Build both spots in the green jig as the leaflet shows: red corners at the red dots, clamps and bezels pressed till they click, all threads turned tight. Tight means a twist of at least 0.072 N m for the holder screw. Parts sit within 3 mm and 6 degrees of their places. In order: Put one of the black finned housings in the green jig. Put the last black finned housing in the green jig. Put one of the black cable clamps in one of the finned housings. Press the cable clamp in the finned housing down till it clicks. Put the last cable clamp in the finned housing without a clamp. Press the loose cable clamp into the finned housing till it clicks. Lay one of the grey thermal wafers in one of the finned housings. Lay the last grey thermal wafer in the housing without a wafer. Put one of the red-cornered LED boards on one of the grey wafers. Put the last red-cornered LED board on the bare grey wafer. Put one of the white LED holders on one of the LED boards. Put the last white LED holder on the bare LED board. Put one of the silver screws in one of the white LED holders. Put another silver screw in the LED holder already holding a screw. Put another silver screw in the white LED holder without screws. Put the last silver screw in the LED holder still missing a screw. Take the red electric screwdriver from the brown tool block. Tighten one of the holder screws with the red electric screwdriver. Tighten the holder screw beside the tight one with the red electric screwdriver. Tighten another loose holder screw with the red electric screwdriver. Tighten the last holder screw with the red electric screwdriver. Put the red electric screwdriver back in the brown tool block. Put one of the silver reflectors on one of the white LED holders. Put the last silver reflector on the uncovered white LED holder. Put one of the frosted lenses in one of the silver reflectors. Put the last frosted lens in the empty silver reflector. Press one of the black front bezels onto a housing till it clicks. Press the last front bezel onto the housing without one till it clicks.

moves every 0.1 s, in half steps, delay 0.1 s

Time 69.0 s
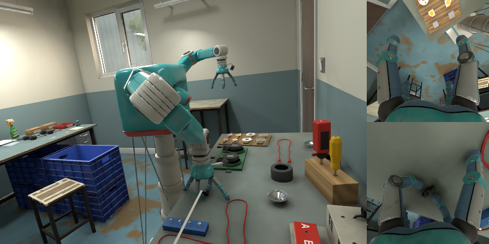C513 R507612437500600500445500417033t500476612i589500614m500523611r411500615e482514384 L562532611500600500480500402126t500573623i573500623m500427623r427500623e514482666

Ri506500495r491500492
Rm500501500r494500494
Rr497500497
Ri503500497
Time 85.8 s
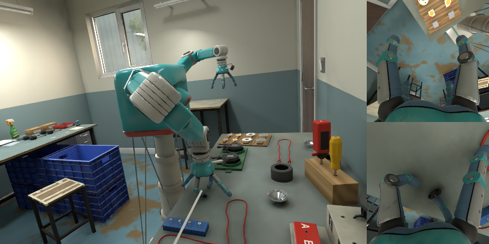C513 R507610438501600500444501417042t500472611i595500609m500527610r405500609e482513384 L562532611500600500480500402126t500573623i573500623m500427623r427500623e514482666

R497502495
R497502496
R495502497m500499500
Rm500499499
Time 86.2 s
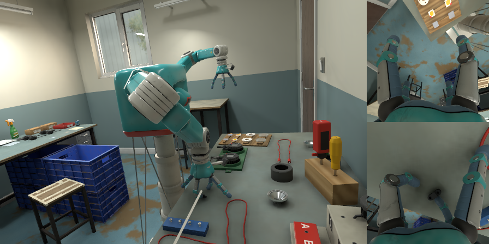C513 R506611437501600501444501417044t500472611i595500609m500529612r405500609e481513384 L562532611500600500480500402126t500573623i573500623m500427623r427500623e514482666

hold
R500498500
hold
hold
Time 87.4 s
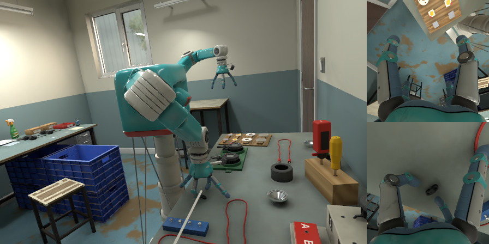C513 R505608435499600500444500417043t500472611i595500609m500528611r405500609e479510383 L562532611500600500480500402126t500573623i573500623m500427623r427500623e514482666

R500470500
R500480500
hold
hold
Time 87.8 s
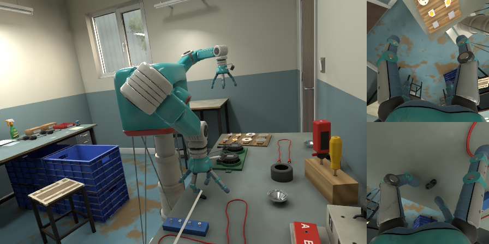C513 R505604435500600500444500417043t500472611i595500609m500528611r405500609e478507383 L562532611500600500480500402126t500573623i573500623m500427623r427500623e514482666

hold
B500500495
B498500483
B497500469
L496496499 B497499465
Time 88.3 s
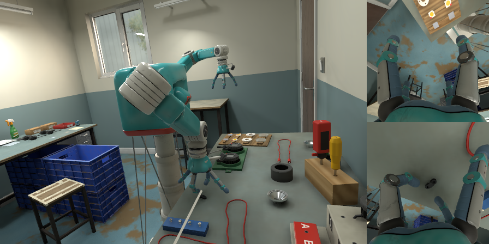C513 R502604434499600500442500418043t500472611i595500609m500528611r405500609e472507383 L564532608500600500478500403126t500573623i573500623m500427623r427500623e520482664

B498498474
R500498500
R501498502 L501498502
hold
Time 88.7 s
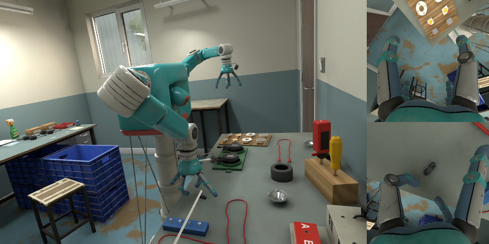C513 R496604432500600500437500422043t500472611i595500609m500528611r405500609e465507383 L568532603500600500472500404126t500573623i573500623m500427623r427500623e525482662

hold
L498498501
hold
hold
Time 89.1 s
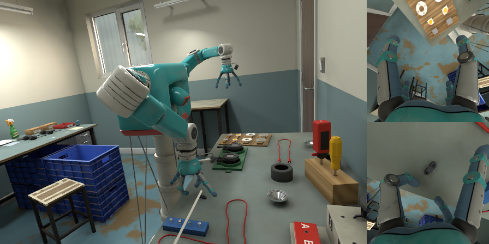C513 R496604433500600500437500422043t500472611i595500609m500528611r405500609e465507384 L568532603500600500472500404126t500573623i573500623m500427623r427500623e525482662

hold
R500486500500506500500 B500500500
R502476501500516500500
R506472500499530498500
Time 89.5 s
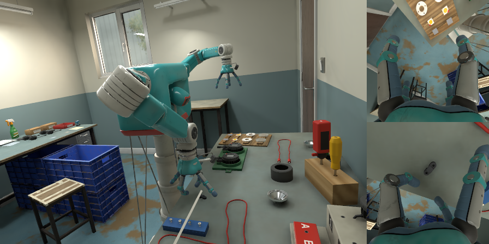C513 R496603432500600500435500424043t500472611i595500609m500528611r405500609e464506383 L568532603500600500472500404126t500573623i573500623m500427623r427500623e525482662

R508476500499542498500
R510482499498554499500
R513486500498562499500
R515490502499566498500
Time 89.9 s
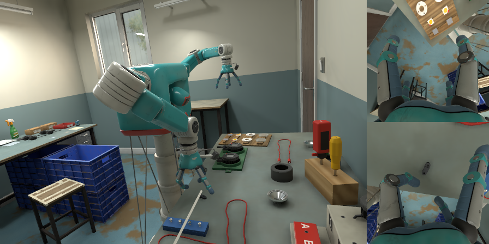C513 R498599432500600499416500445043t500472611i595500609m500528611r405500609e463505383 L568532603500600500472500404126t500573623i573500623m500427623r427500623e525482662

R515494500498568499500e510506499
R515500500498568499500e513510502
R516502499498566499500e513512502
R515506500498566499500e513514502
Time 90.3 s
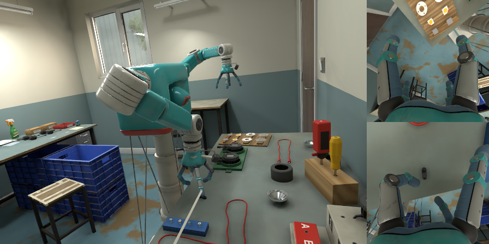C513 R501598432500600498400500493043t500472611i595500609m500528611r405500609e464506383 L568532603500600500472500404126t500573623i573500623m500427623r427500623e525482662

R513510500498566499500
R512516498498558499500
R510520499498548501500
R508522500500534500500
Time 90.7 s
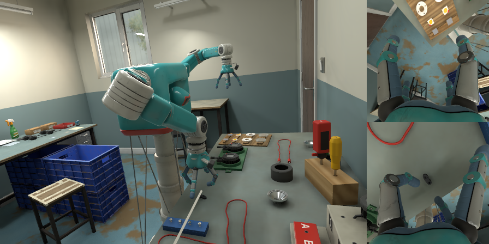C513 R504601432499600497408500539043t500472611i595500609m500528611r405500609e467510384 L568532603500600500472500404126t500573623i573500623m500427623r427500623e525481662

R502522501500520500500
R500512500499508498500
hold
R498498501500500500500
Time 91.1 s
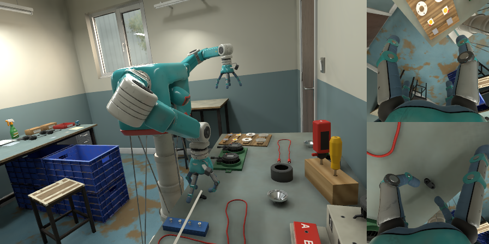C513 R506605432498600497416500555043t500472611i595500609m500528611r405500609e468514384 L568532603500600500472500404126t500573623i573500623m500427623r427500623e525481662

hold
hold
R500498500
hold
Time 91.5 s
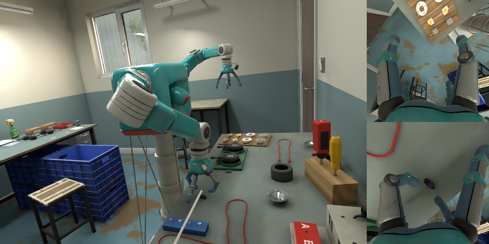C513 R505605432498600497416500555043t500472611i595500609m500528611r405500609e468514384 L568532603500600500472500404126t500573623i573500623m500427623r427500623e525481662

hold
R494512502500504500500
R492528500500506500500
R492532500500506500500
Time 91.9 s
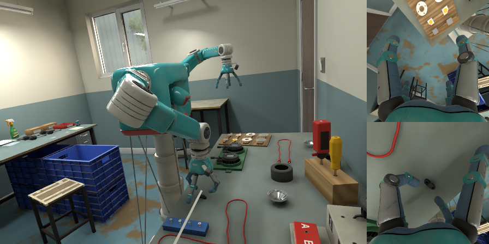C513 R505606432498600497417500556043t500472611i595500609m500528611r405500609e468515385 L568532603500600500472500404126t500573623i573500623m500427623r427500623e525481662

R496528499
R498516501
hold
R498500501
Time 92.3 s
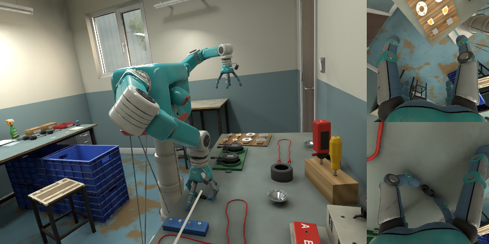C513 R504612432498600498419500558043t500472611i595500609m500528611r404500609e468519385 L568532603500600500472500404126t500573623i573500623m500427623r427500623e525481662

Rr499500499
Rt500506500i501500499m500495500r500500499
hold
Rm500495500
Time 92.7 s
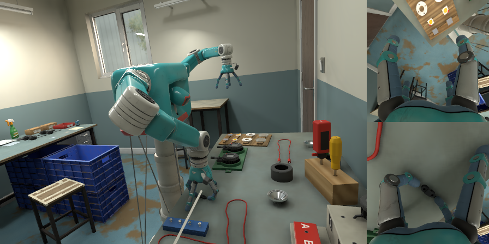C513 R504612433498600498419500558041t500473611i595500609m500527611r404500608e468519385 L568532603500600500472500404126t500573623i573500623m500427623r427500623e525481662

Rt500504500m500495500
Rt500503500m500495500
Rt500503500m500495500r499500499
Rt500500499i501500499m500498499
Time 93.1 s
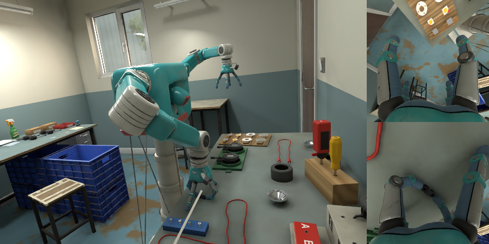C513 R504612433498600498419500558030t500479612i595500610m500522611r404500609e468519385 L568532603500600500472500404126t500573623i573500623m500427623r427500623e525481662

Rt500501498i498500501m500496497r502500502
Ri497500503r504500503
Rt500504498i496500503m500495498r505500504
Rr506500505
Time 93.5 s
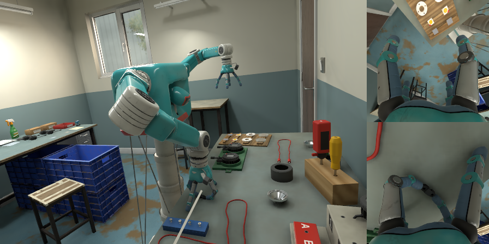C513 R504612433498600498419500558029t500478611i592500613m500521610r404500609e468519385 L568532603500600500472500404126t500573623i573500623m500427623r427500623e525481662

Ri498500501r505500504
Rt500503499i496500503
R500490500498498501500i495500503r505500504
R501476504498494501500
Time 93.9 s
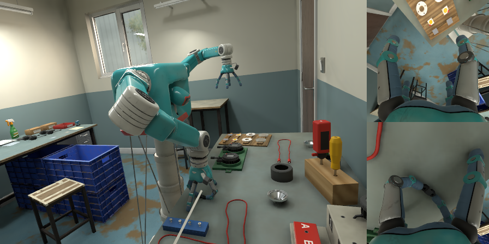C513 R504612433498600498418500558028t500479611i588500615m500521611r405500610e468519385 L568532603500600500472500404126t500573623i573500623m500427623r427500623e525481662

R508462521498482501500t500502499m500496498r505500504e522486504
R516454547498462501500r505500504e544488508
R524454566499446502500r505500503e566498518
R527458577497436503500i501500499r503500502e581508528
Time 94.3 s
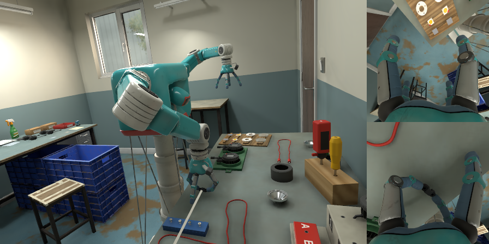C513 R507604439499600496408500540028t500479611i585500617m500521611r411500615e477517387 L568532603500600500472500404126t500573623i573500623m500427623r427500623e525482662

R528464581496432501500e588510534
R530468585498432501500e593508547
R530472585498430501500e591508554
R529476583498430501500e586504558
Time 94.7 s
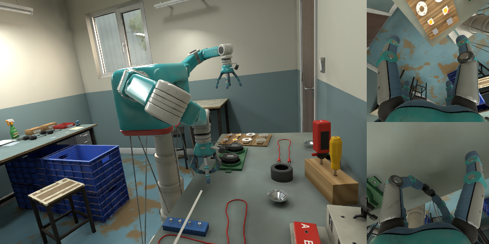C513 R512598455500600494400500497028t500479611i585500616m500521611r413500616e491518393 L568532603500600500472500404126t500573623i573500623m500427623r427500623e525482662

R528480581498432501500e582500563
R529482583498432501500e579494570
R529486583499432498500e570494575
R529490583499430498500
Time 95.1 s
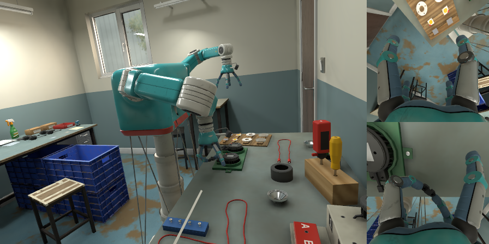C513 R519593475504600493419499442028t500479611i585500616m500521611r413500616e513518412 L568532603500600500472500404126t500573623i573500623m500427623r427500623e525482662

R527496577499434498500
R523504570499442498500
R519512555500454500500
R512516534500470500500
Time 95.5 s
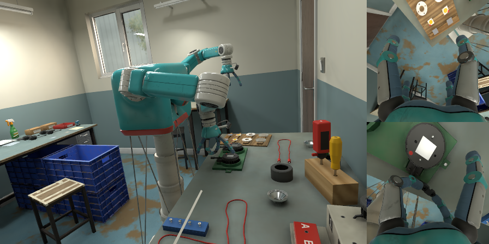C513 R524593490508600495450500413028t500479611i585500616m500521611r413500616e521517423 L568532603500600500472500404126t500573623i573500623m500427623r427500623e525482662

R505514517499484498500
R500508506
hold
hold
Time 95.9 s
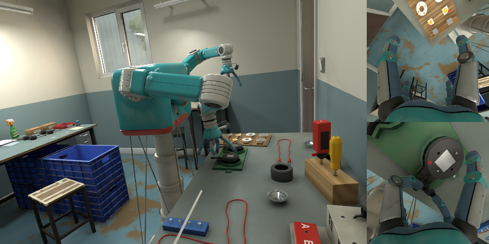C513 R526597495509599496463500407028t500479611i585500616m500521611r413500616e524519428 L568532603500600500472500404126t500573623i573500623m500427623r427500623e525482662

hold
hold
hold
hold
R506508505504500501500
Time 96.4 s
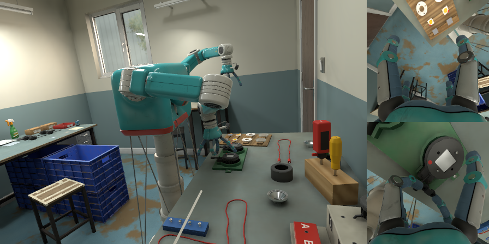C513 R526597495509599496463500407028t500479611i585500616m500521611r413500616e524519428 L568532603500600500472500404126t500573623i573500623m500427623r427500623e525482662

R511518509508500500500
R509522510506500500500
R504518507504500501500
R501510504
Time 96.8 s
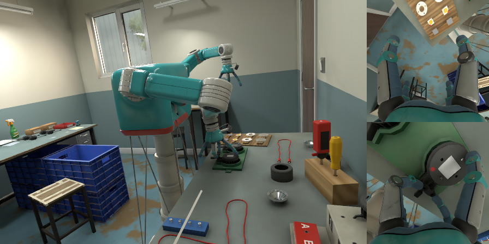C513 R528601496509600501463504407028t500479611i586500616m500521611r413500616e523523428 L568532603500600500472500404126t500573623i573500623m500427623r427500623e525482662

hold
hold
hold
hold
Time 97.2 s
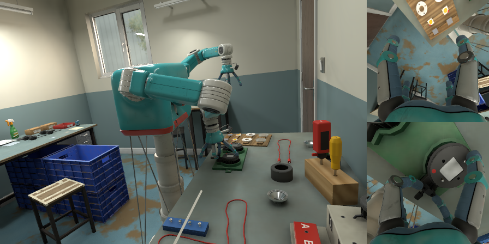C513 R528602497509600501463504407028t500479611i586500615m500521611r413500616e523523428 L568532603500600500472500404126t500573623i573500623m500427623r427500623e525482662

R500500500
R501502502
R501506502
R500510500
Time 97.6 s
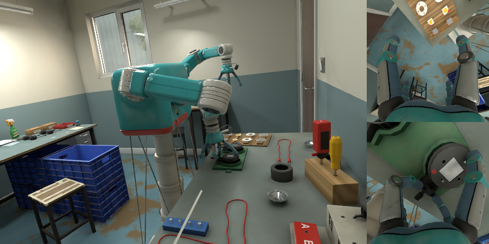C513 R528602497509600501463504407028t500479611i587500615m500521611r413500616e523523428 L568532603500600500472500404126t500573623i573500623m500427623r427500623e525482662

Ri499500501r501500501
Rm500495498r502500501
Ri498500502
Rr502500501
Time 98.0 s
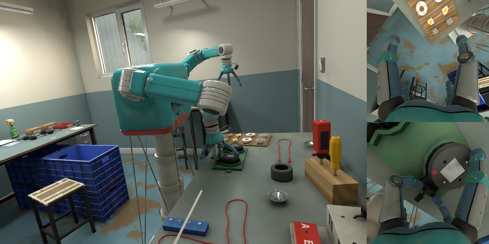C513 R528603497510599501463504407028t500479611i591500613m500520611r415500617e523524428 L568532603500600500472500404126t500573623i573500623m500427623r427500623e525482662

Ri496500503m500496498r502500501
R498498501
R498494501501498504500
R498494501
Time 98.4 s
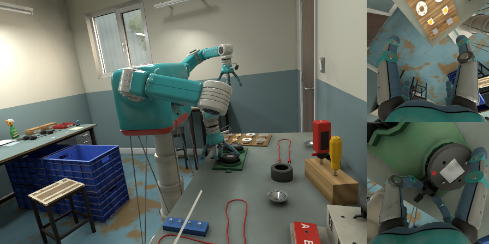C513 R529603497509600501464504407028t500479611i591500612m500520611r417500618e523524428 L568532603500600500472500404126t500573623i573500623m500427623r427500623e525482662

R498496501501500504500
Rt500503498i494500504
hold
hold
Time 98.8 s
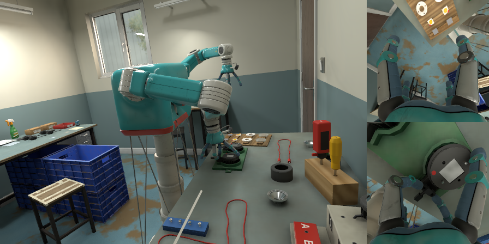C513 R529602497508600501464504407028t500479611i590500613m500520611r417500618e523523428 L568532603500600500472500404126t500573623i573500623m500427623r427500623e525482662

hold
R496498501500500500500
R496498501501500498500
R496502501
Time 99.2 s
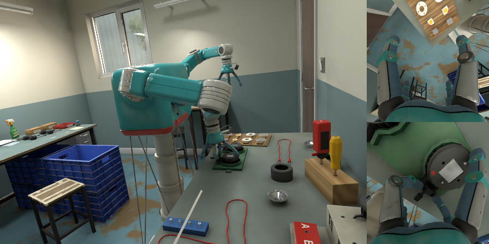C513 R528602497509600501464505407028t500479611i590500613m500520611r417500618e522523428 L568532603500600500472500404126t500573623i573500623m500427623r427500623e525482662

R498506501
R498506501
hold
Rt500503499i495500503
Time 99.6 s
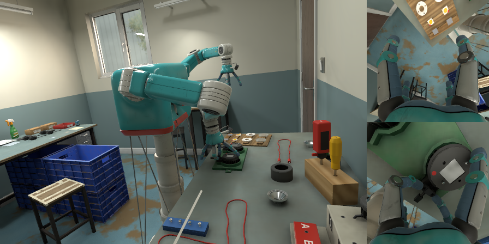C513 R528603497510599501464505407028t500479611i591500612m500520611r417500618e522524428 L568532603500600500472500404126t500573623i573500623m500427623r427500623e525482662

hold
R500498500500500500500
Ri497500503
hold
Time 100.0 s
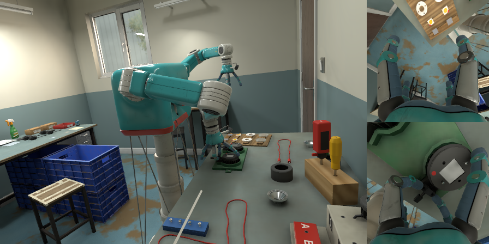C513 R528603497511599501464505407028t500479611i591500612m500520611r417500618e522524428 L568532603500600500472500404126t500573623i573500623m500427623r427500623e525482662

R498498501
Ri496500503
Rt500501499i498500501m500498499
Rt500499500i501500499m500501500
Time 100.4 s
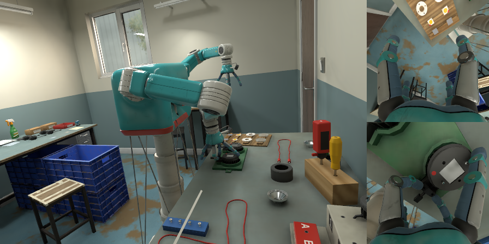C513 R528603497510599501464505407028t500479611i591500612m500520611r417500618e522524428 L568532603500600500472500404126t500573623i573500623m500427623r427500623e525482662

Rt500498500i500500499m500502500
Rt500497500i499500500m500503500
Rt500496500i499500501m500504500
Rt500497500i499500501m500503500
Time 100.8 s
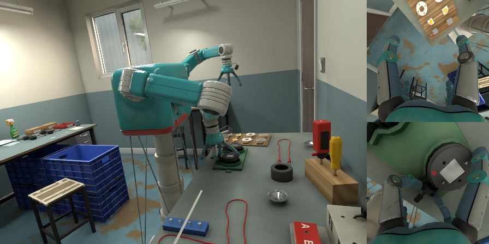C513 R528603497510599501464505407033t500476611i592500611m500523611r417500618e522524428 L568532603500600500472500404126t500573623i573500623m500427623r427500623e525482662

hold
hold
hold
R500490500495502504500i499500501
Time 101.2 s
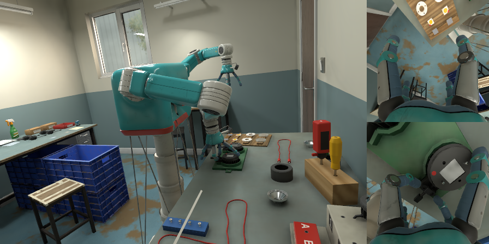C513 R528603497510599501464505407038t500474611i592500611m500525611r417500618e522524428 L568532603500600500472500404126t500573623i573500623m500427623r427500623e525482662

R498484501492506507500
R499484502493514504500i501500500r497500498
R501490502496520501500i503500498r492500495
R502494499498522501500i503500497r491500494
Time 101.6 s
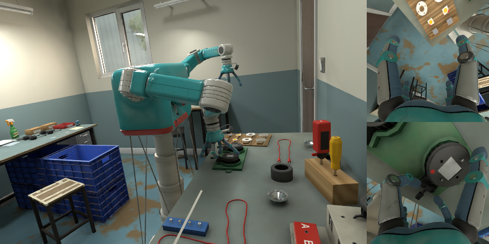C513 R528601497507600496457500410038t500474611i593500612m500525611r416500617e524523430 L568532603500600500472500404126t500573623i573500623m500427623r427500623e525482662

R501496502500518500500i502500498r492500494
R501496502500510500500i502500498r494500495
Ri502500498r495500496
Ri502500498
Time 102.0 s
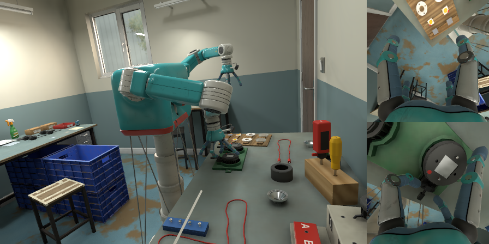C513 R529600497506600495447499415038t500474611i593500611m500525611r405500610e524524430 L568532603500600500472500404126t500573623i573500623m500427623r427500623e525482662

Rt500505500i503500497m500496500
Rt500506500m500495500
Rm500495500
Rt500504500m500495500
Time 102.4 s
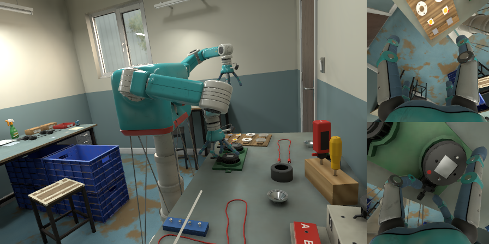C513 R529600497506600495447499415030t500478611i592500612m500522611r404500608e524524430 L568532603500600500472500404126t500573623i573500623m500427623r427500623e525482662

Rt500503500m500495500
Rt500503500m500495500
Rt500504500m500495500
Rt500504500m500495500
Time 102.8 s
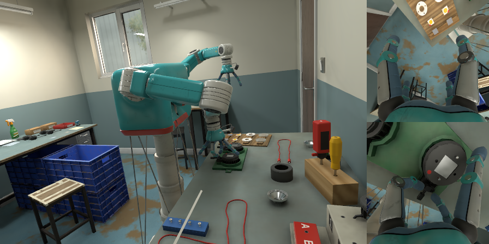C513 R529600497506600495448499415021t500482611i592500612m500517611r404500608e524524430 L568532603500600500472500404126t500573623i573500623m500427623r427500623e525482662

Rt500504500m500495500
Rt500505500m500495500
Rt500505500m500495500
Rt500505500m500495500
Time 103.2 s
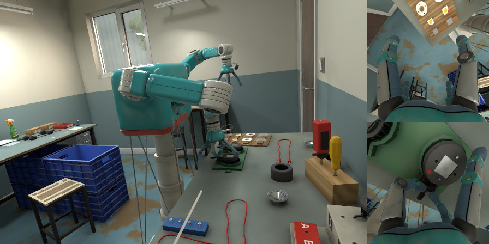C513 R529600497506600495448499415009t500488612i592500612m500511612r404500608e524524430 L568532603500600500472500404126t500573623i573500623m500427623r427500623e525482662

Rt500505500m500495500
Rt500505500m500494500
R498498501t500505500
R498504501t500502499m500498498
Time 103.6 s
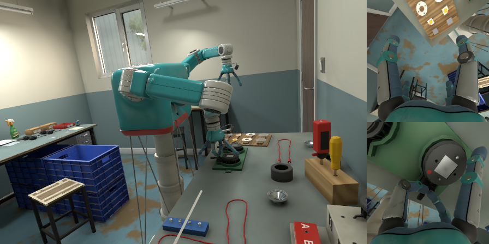C513 R529600497506600495448499415000t500493612i593500612m500506612r404500608e524524430 L568532603500600500472500404126t500573623i573500623m500427623r427500623e525482662

R498508501t500504497i502500498m500494495r502500501
R498506501t500503498i500500499m500495497r504500503
Ri499500500r504500503
Rr505500504
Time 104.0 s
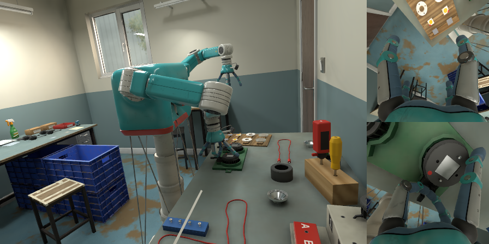C513 R529602497506600495448499415000t500495611i591500613m500504611r407500611e523525431 L568532603500600500472500404126t500573623i573500623m500427623r427500623e525482662

Rt500504497i501500500m500493495
R500500500t500505497i499500501r505500504
R500506500i498500501r506500504
R498510499i497500502m500493495r506500504
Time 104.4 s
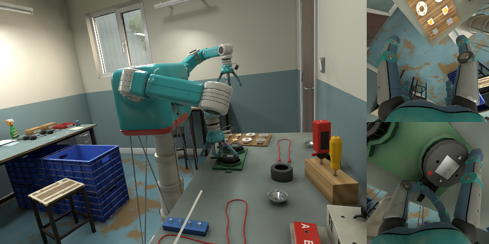C513 R529602497506600495448499415000t500495611i589500614m500504611r412500615e523525431 L568532603500600500472500404126t500573623i573500623m500427623r427500623e525482662

R498512499i496500503r506500504
R499512498i494500504r506500503
R499512498i494500504r506500503
R499514498r505500503
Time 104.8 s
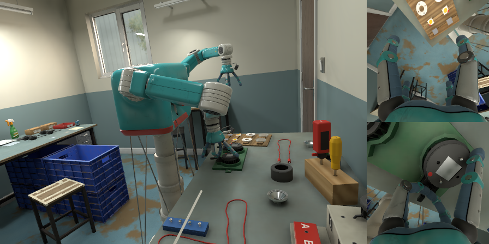C513 R529602497507600495448499415000t500496610i590500614m500505610r418500619e523525431 L567532603500600500472500404126t500573623i573500623m500427623r427500623e525482662

Rr505500503
R499514498r504500502
Ri494500504
hold
hold
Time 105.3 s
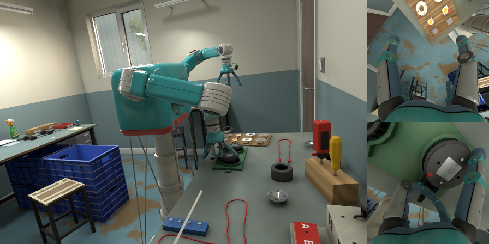C513 R529603497507600495447499415000t500496610i591500613m500505610r425500622e523526431 L567532603500600500472500404126t500573623i573500623m500427623r427500623e525482662

Li501500499r499500499
Li507500497r493500497
Li514500493r486500493
Li514500492r486500492
Li514500491r486500491
